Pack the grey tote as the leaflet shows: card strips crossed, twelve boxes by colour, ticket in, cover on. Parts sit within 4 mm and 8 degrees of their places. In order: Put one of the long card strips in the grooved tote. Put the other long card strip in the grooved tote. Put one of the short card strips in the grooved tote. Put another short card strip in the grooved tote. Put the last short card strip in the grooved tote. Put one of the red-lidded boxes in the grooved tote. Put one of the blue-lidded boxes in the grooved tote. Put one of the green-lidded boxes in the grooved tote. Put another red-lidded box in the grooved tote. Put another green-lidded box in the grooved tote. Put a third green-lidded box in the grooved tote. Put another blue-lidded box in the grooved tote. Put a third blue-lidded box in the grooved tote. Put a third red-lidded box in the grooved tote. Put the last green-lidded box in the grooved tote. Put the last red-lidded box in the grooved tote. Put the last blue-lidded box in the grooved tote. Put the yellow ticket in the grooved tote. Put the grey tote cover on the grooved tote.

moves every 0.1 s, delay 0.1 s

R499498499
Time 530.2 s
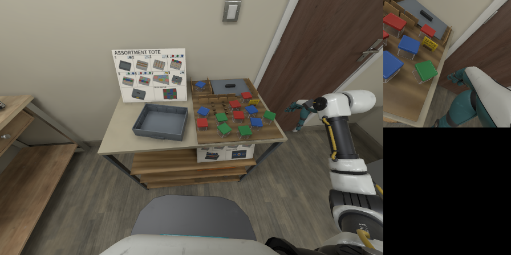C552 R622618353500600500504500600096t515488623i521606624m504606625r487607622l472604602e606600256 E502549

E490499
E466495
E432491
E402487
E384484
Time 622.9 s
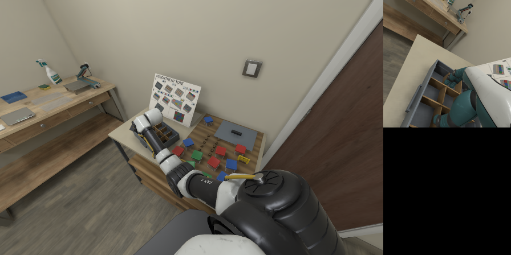C544 R434642386494600506432492573067t515506625i523588625m506588625r490541566l479539559e492616300 E460543

R529490473499482498500
R531495471499481498500
R531497470498481498500
R530497471498481498500
R530497471499481498500
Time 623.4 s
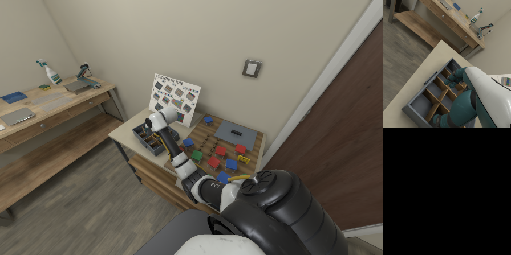C544 R449638372496600503412495548067t515506625i523588625m506588625r490541566l479539559e506624298 E460543

R530498470499481498500
R531498470498481498500
R529497472498481498500
R523497477498485498500
R517498483498489498500
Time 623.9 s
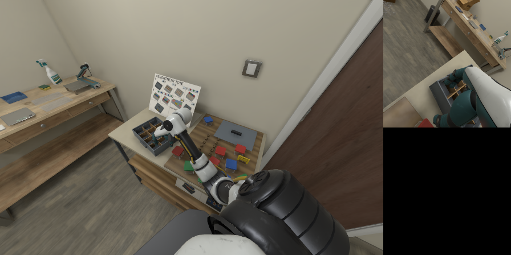C544 R464637358499600502401499516067t515506625i523588625m506588625r490541566l479539559e525628299 E460543

R509499491499494499500
hold
hold
hold
hold
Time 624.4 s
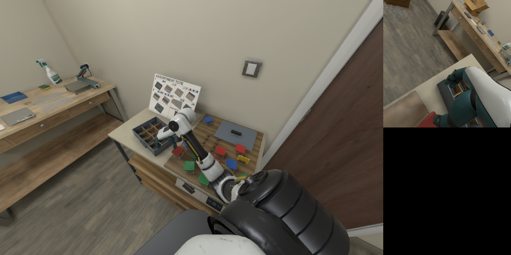C544 R468637355500600500400500509067t515506625i523588625m506588625r490541566l479539559e532628299 E460543

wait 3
B501501499
B504506490
B509514476
B515523460
R495499499 B521531447
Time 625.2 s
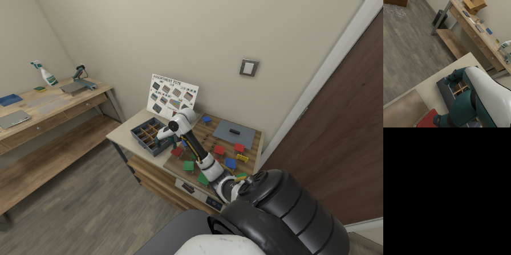C544 R467637354500600500400500509067t515506625i523588625m506588625r490541566l479539559e530628299 E460543

B525536437
B527538433
B528540431
B527538434
B524533441
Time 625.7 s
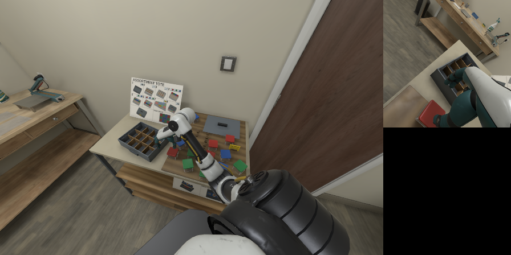C544 R467637355500600500400500509067t515506625i523588625m506588625r490541566l479539559e532628300 E460543

B519527452
B513519466
B507510482
hold
hold
